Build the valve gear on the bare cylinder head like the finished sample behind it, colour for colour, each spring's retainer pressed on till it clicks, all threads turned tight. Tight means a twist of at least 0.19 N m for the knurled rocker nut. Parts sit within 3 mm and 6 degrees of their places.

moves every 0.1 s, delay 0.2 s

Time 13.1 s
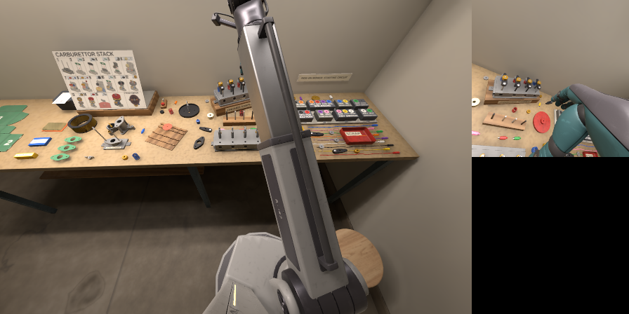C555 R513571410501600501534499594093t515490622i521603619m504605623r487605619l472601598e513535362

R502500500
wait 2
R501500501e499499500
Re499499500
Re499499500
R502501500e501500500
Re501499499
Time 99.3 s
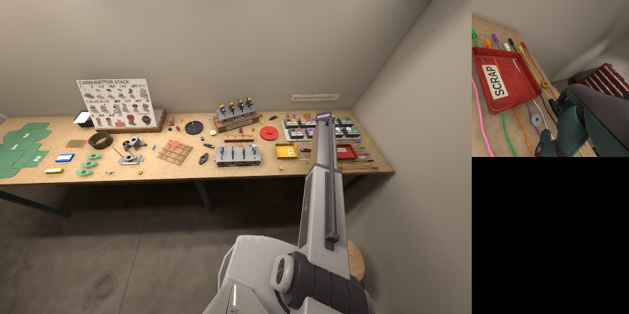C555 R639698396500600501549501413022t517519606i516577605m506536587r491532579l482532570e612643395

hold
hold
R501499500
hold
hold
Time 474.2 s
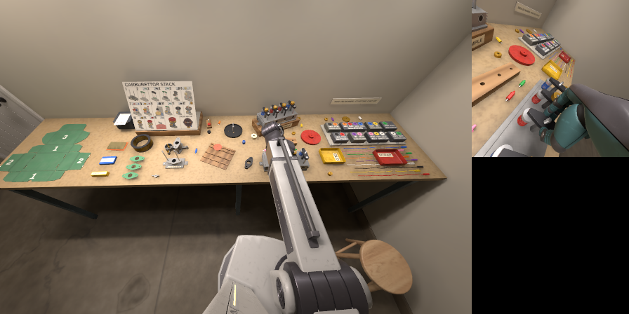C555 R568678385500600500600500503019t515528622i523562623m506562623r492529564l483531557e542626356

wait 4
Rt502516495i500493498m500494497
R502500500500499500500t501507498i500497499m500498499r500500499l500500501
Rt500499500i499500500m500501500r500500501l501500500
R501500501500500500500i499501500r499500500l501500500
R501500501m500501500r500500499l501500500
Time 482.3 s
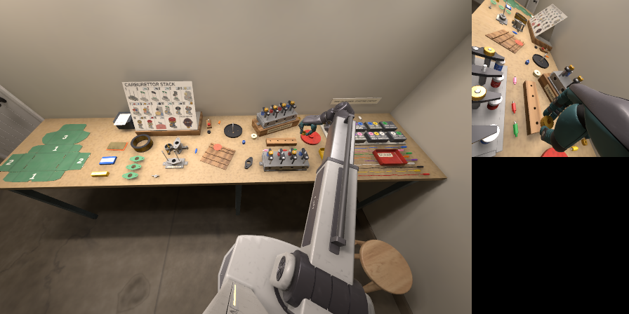C555 R602667413501600501419500559017t515530622i524561622m507563623r492529564l483531556e615618378

R498500461499468500500
R499501464498471500500
R499504472498479500500
R499506482499487500500
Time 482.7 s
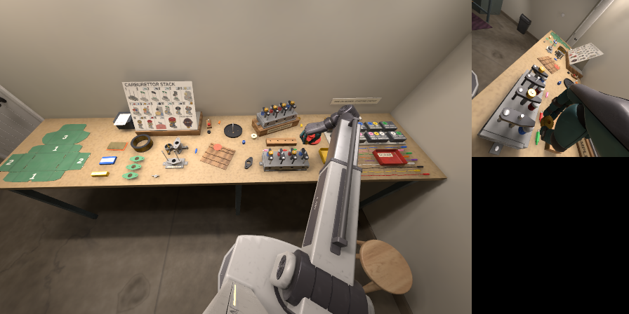C555 R601667398500600502402500519017t515530622i524561622m507563623r492529564l483531556e617618373

R500504492499494500500
Rt502512496m499494498
Rt501510497i499495499m500495499
hold
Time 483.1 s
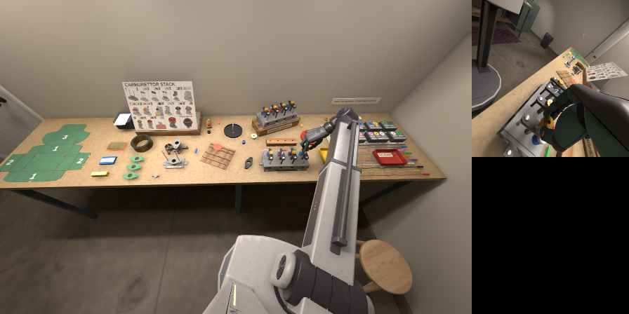C555 R600669387500600501400500491017t515530622i524561622m507563623r492529564l483531556e616619371

Rm500495498
hold
hold
R501501499
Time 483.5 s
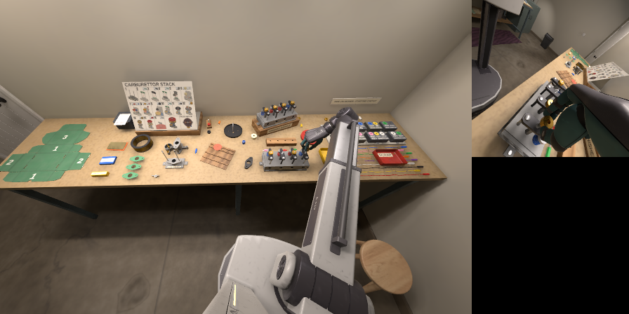C555 R600669387500600500400500491018t515530622i524562623m507564623r492529564l483531556e616619371

R501503498
R501504498
R501505499
R501505500
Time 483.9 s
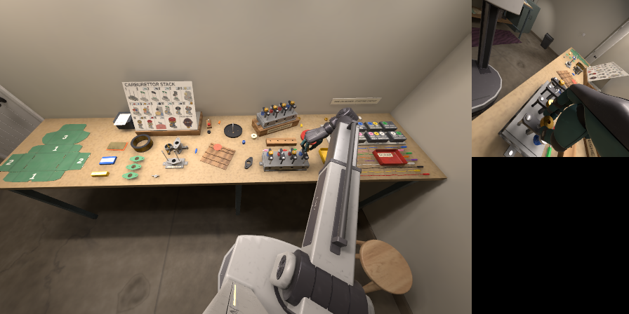C555 R600670386500600500400500491018t515530622i524562623m506564623r492529564l483531556e616620371

R501503500
R501502500
R501503500
R501503500
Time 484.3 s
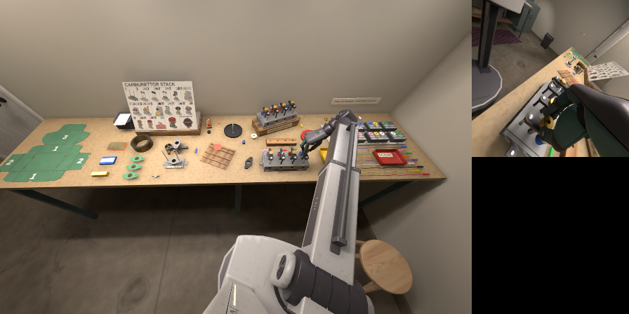C555 R600671386500600500400500491018t515530622i524562623m506564623r492529564l483531556e616621371

R500503500
R500503500
R500503501
R501503501
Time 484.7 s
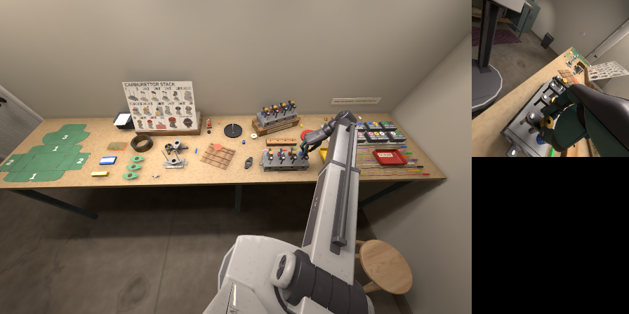C555 R600673386500600500400500491018t515530622i524562623m506564623r492529564l483531556e616622371

R501503500
R501503500
hold
R501500500t501511497i499493498m500494498
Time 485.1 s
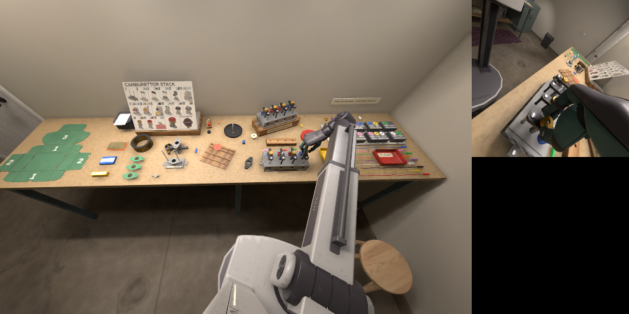C555 R600674386500600500400500491018t515530622i524562623m506564623r492529564l483531556e616624371

Rt501512496
hold
hold
hold
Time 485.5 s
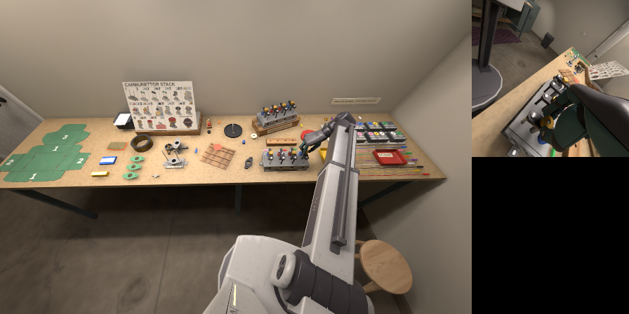C555 R600674386500600500400500491017t515530622i524561622m507564623r492529564l483531556e616624371

hold
R501500501t501509498i499494499m500495498
R501499501500504500500t502511497i499493499m499494498
R500500501500523500500t502512496i498492498m499493497
R500500501500543500500
R501500501500552500500m500494498
R501500501500554500500t501514495i499491497m500493497
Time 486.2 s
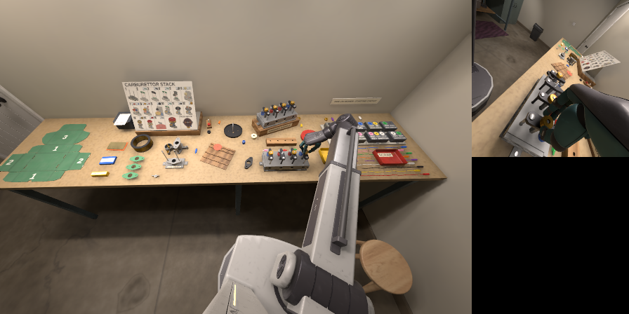C555 R600674386500600500400500506017t515530622i524561623m506563623r492529564l483531556e616624367

R501500500500554500500t501516494i499489497m500492497
R501500500500553500500t501518494m500491497
R501500500500554500500
R501501500500553499500i497489497
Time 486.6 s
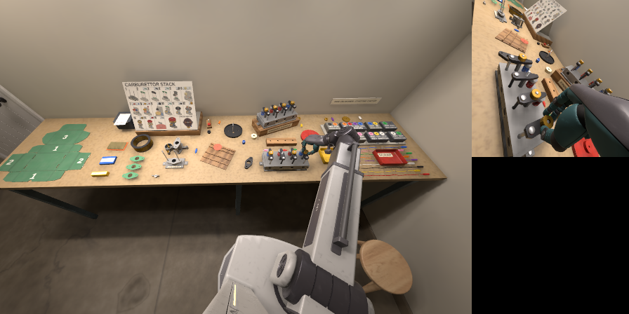C555 R600674387500600499444500583016t515531622i524561622m506563623r492529564l483531556e609623347

R501501500500552499500m499490496
R501501500499552499500
R501501500499551499500
R502501500499551498500
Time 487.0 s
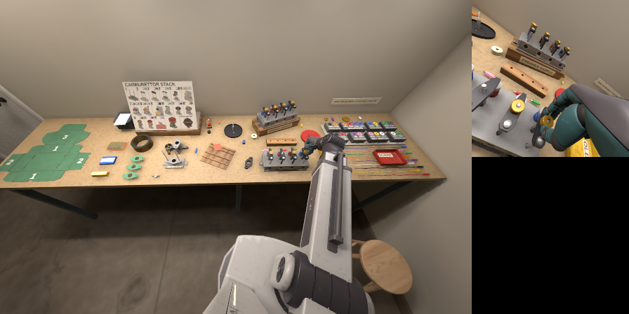C555 R600674387499600500520500598016t515531622i524562623m506564623r492529564l483531556e591623336

R502501499498552499500
R502501499498554499500
R502501499499554499500
R501501499499554499500
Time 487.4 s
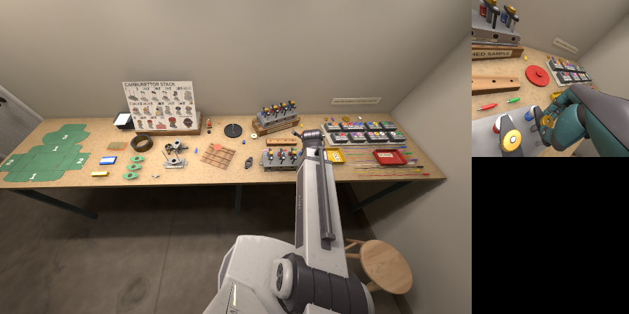C555 R600674387499600501584501554016t516531622i524562623m506563623r492529564l483531556e575623342

R501501499498553499500
R501501499498554500500
R501501499499554500500t499517494i498487497m500492497
R501500499499552501500
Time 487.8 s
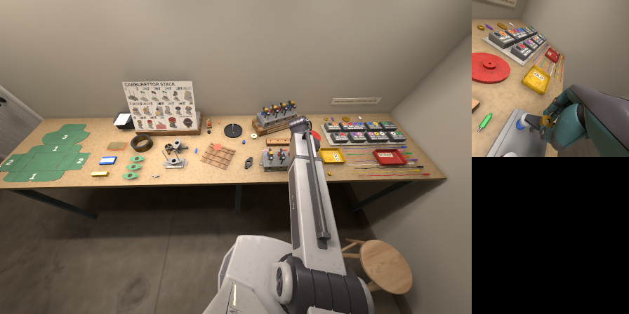C555 R601674387501600501597500476016t516531622i524562623m506562622r492529564l483531556e568623362

R500500499498535501500
R500500500498514501500
R500500499t501519493i498490497m500493497
hold
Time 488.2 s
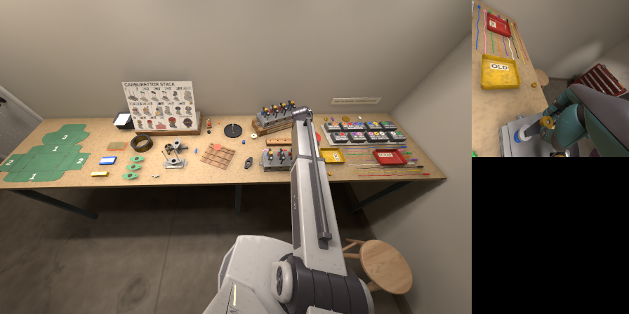C555 R601674386501600501566500425016t515530622i524560622m506562622r492529564l483531556e574623380

Rt501516495i498492498m500494498
Rt500507498i499497499m500498499
R499500499t500499500i500501500m499500500r500499500
R499499499m500501500r500500501
R499499499500498500500m500501500r500501500
R500499499501482500500t499500500i499500500r500500499
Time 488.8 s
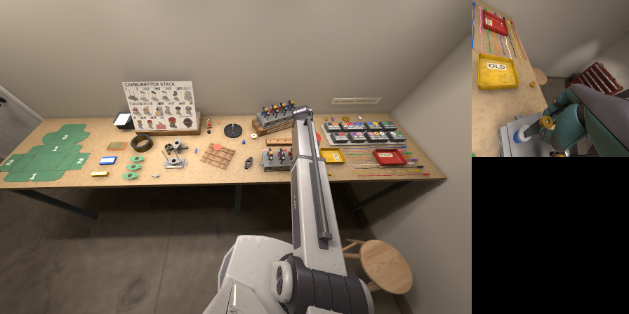C555 R601674386501600500564499423018t515528622i524561623m507563623r492529564l483531556e575624381

R500500500501462501500t500498500i499501500m500503500r500500499
R500500500501451501500t500495499i499506500m500505500r500500502l500500502
R501500500501448500500t500496499i500508499r499501505l500500505
R501500501501448500500t500499500i500507499r499501506l500501510
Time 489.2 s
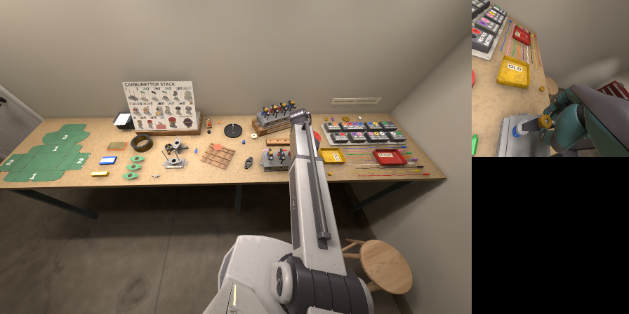C555 R600674386500600500587500451023t515526622i524564623m507565623r493529565l483531557e571623374

R500500501501448500500t500502500i500502499r499500503l500501507
R500500500501448500500i500499500r500501503
R501499500501448500500r500501503l500501502
R501499501502448501500r500501503l500501502
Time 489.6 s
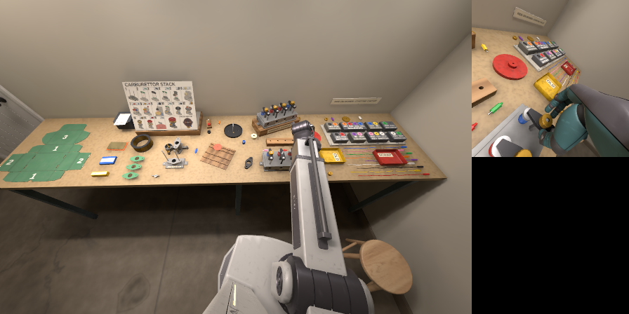C555 R600674386500600499597500526030t515525622i524571622m507569623r492530572l482531564e569623354

R501499501502448501500r499501503l500501502
R501499500502448500500r499501503l500501502
R502499500502448501500l500501502
R502499501502449501500r500500502l500500502
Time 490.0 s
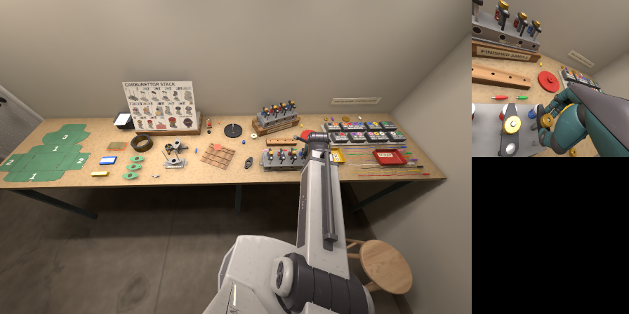C555 R600674386500600498550502587028t515526622i524569623m507569623r491531575l482532567e579623339

R502499502502449501500
R502499501502448501500l500500501
R502498501502448501500l500500502
R502499502502449501500
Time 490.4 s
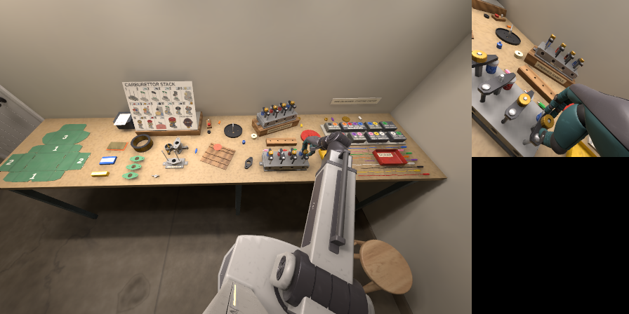C555 R600674386500600499476501597028t515526622i524569623m506569623r491531578l482532569e596623338

R502499502501449501500
R502499501500449501500
R501500501500448501500
R501500502501449501500
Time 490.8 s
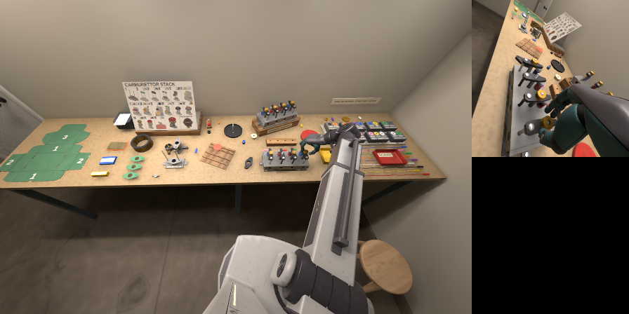C555 R600674386501600500415501552028t515526622i524569623m506569623r491531578l482532570e612623351

R501500502501451501500
R501500501500466501500
hold
R501499501500497500500
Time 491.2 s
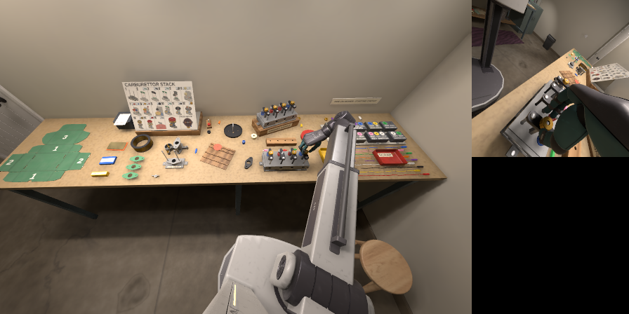C555 R600674386500600500402500482028t515526622i524569623m506569623r491531578l482532570e616623371

hold
hold
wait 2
R501501501t500502500i500499500m500497500
R501502501500501500500t500504500i500497500m500495500
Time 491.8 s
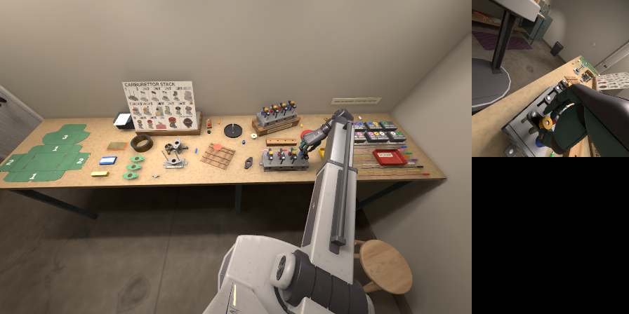C555 R600674386500600500403500476028t515526622i524569623m506569623r491531578l482532570e615623375

R501502501t500504500m500495500
R502501501t500504500i500497500m500495500
R501501501500501500500t500499500i500497500m500495500
Ri500497500m500500499
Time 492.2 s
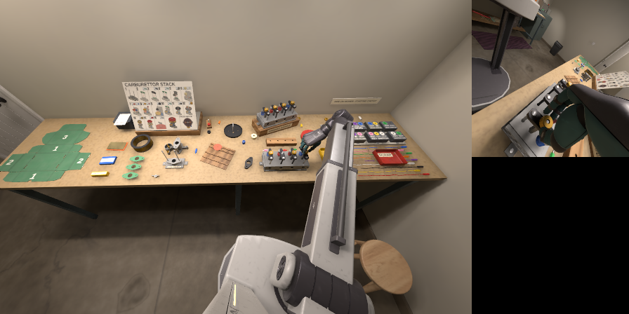C555 R600674387500600500403500477022t515528622i524567623m506565623r491531578l482532570e615624375

R501500500i500497500m500500499
R501500500500504500500i500496500
R501500500500522500500t500501500i500499500
R501500500500541500500t501508498i499497499m499496499r500500498l501500500
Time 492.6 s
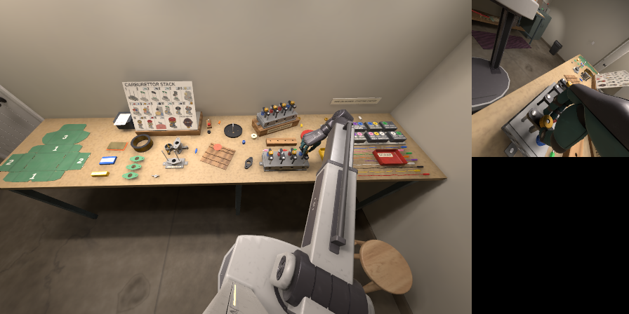C555 R600674387500600500402500479022t515528622i524564623m507564623r491531578l482532570e615624375

R501500500500550500500t501515495i499494498m499492497r500499496l501499496
R501500501500551500500t502519493i498491497m499490496l502499496
R500500501500550500500t502517494i498491498m500490496r500499496l502499496
R500499500500550500500i498491498r500499496l502500496
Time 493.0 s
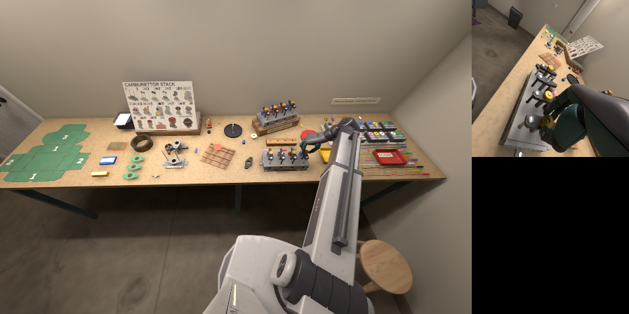C555 R601675387500600499408500539017t515531621i524563623m506563622r491531576l482532568e616624361

R501500500500551500500t502517494r500499496l501499496
R501500500500551499500r500499496l501499496
R500500500500551499500r500499496l500499496
R500500500500551499500r500499496
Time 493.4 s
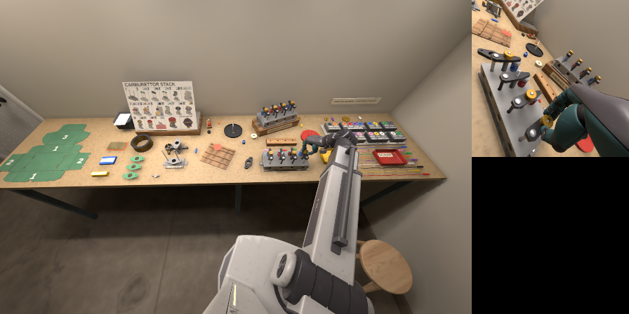C555 R601675387499600499461501592017t515531621i524563623m506563622r491530572l484531562e605624343

R501501500500550499500r500499496
R501501500499550499500r500500496l500501499
R501501500499550499500r500500496l501501499
R501501500499551499500
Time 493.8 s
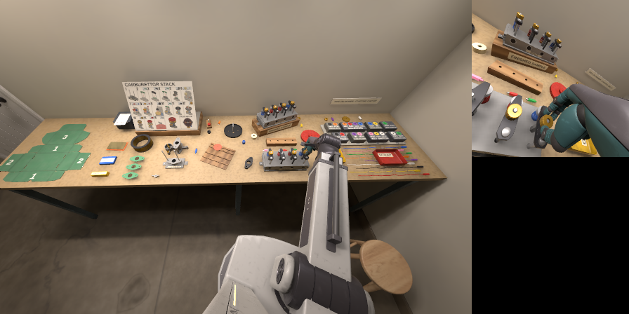C555 R601674387499600500536500593017t515531621i524563623m506563622r492528568l483530559e588623336

R501501500499552499500r500500496l500501499
R501501500499552499500
R501501500498551499500
R501500500498552500500
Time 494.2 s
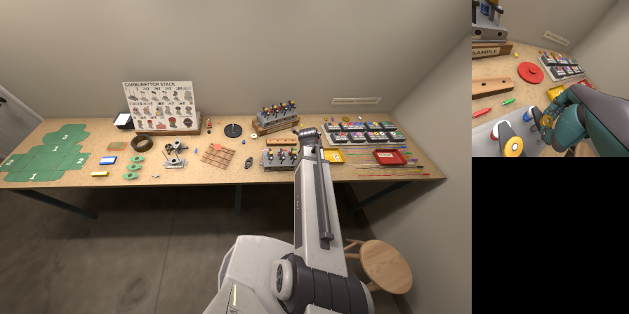C555 R601674387499600501586500551017t515531621i524563623m506563622r492529566l484531557e573623345

R501500500499551500500
R501500500499550500500
R501500500499551500500
R501500500499548500500
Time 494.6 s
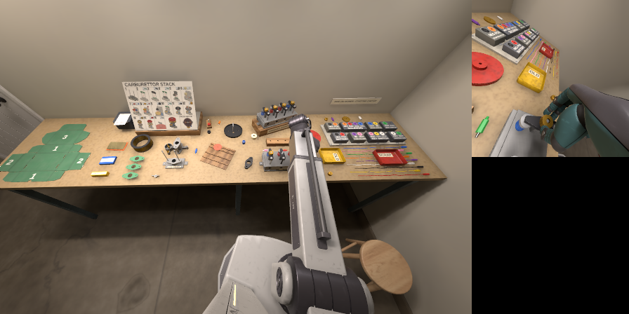C555 R601674387500600501594500466017t515531621i524563623m506562622r492529564l483531556e569623365

R501500500499529500500
hold
R501500500499501501500t501514495i499492498m500493497
Rt501511497i499494499m500494498
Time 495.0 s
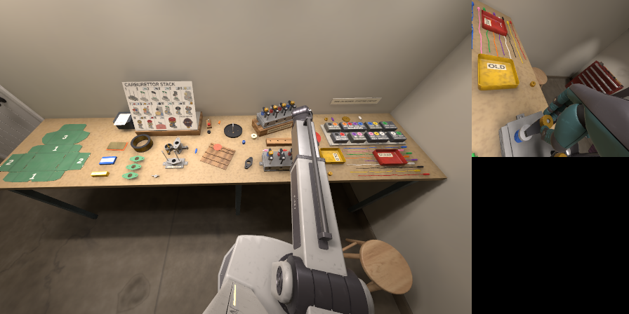C555 R600674387501600501562500422017t515531621i524563623m506563622r492529564l483531556e575624381

hold
Rt501509498i499496499m500495499
R501499500t500503499i500498499m500498499r500500499
Rt500500499i500501500m500500499r500500499l501500500
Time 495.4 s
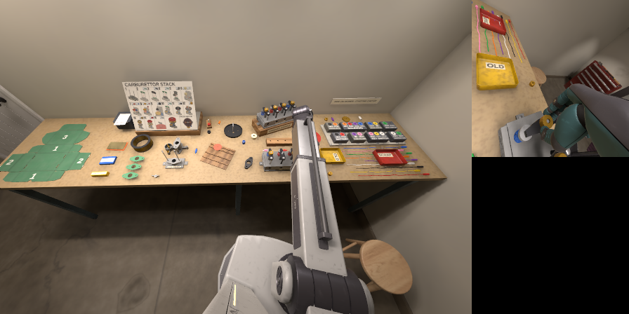C555 R601674387501600500562500422017t514530622i524562623m507563623r492529564l483531556e575624382

R501499499m500501500r499500500l500500499
R501498499500496500500t500500499i500501500m500501500r499500500l499500500
R502498500501478500500t500499500i500501500m500501500r501500500l500500501
R502499500501460500500t500498500i500503500m500503500r501500501
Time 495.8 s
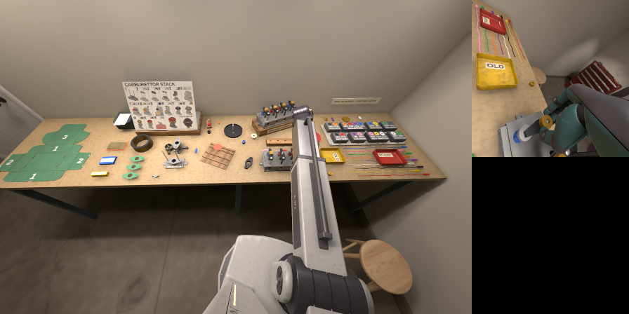C555 R601674386500600500563500422021t514528621i524564623m507564623r491528564l483531555e575624382

R501500499500451500500i500503500m500503500
R501500500500449500500
R501500500501448500500m500502500r499500503l500499504
R501500500501449501500i500501500r499501506l500500504
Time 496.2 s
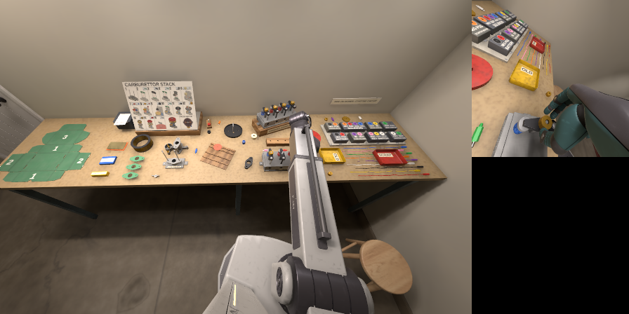C555 R601674387500600499596500471025t514526621i524567623m507567623r492528565l483531556e570623369

R500500500501449501500i500502500l500500506
R501500500502448500500t501500501r500500505l500501509
R501500500502449500500r500502507l500501509
R501499500502449501500r500502505
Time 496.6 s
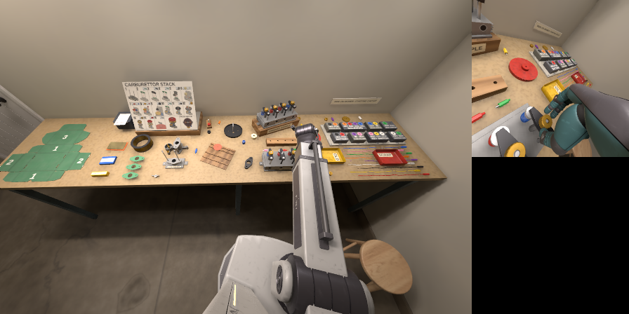C555 R600674387499600499588501547027t514526621i524568623m507568623r491529571l483531562e571623349

R501499500502448501500r500501502
R502499500502449501500r500501501l500501502
R502500501502449501500l500501502
R502500501501448501500
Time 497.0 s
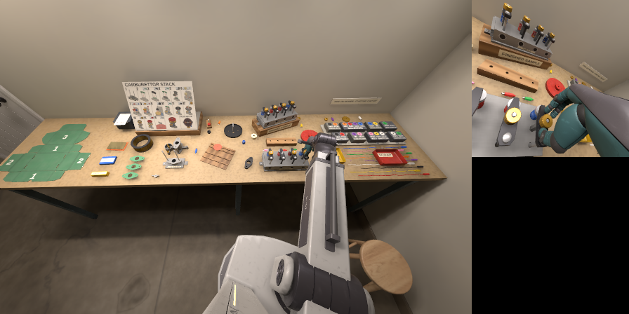C555 R600674386500600499530501595028t515526622i524569623m507569623r491531577l482532569e584623337

R502499501501449501500
R502499501501448501500l500500501
R501500501501448501500
R501500501500448502500
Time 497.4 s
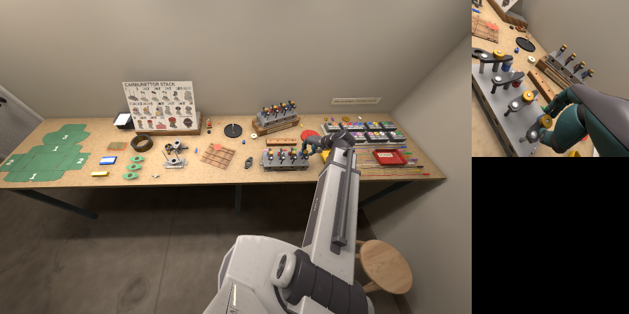C555 R601674386501600500455501590028t515526622i524569623m507569623r491532578l482533570e602623340

R502499501500448502500
R502500501500449501500
R501500501500448500500
R501500501499452501500
